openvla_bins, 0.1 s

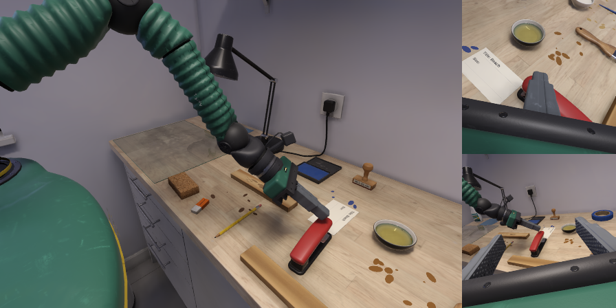R 78 168 146, 40 -37 84, 92 14 -37, 110. L 205 132 548, 77 63 5, -31 45 -84, 0. Camera 463, -5 -89 -46

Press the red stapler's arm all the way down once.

128 128 128 128 128 128 255 119 116 125 128 129 129 93
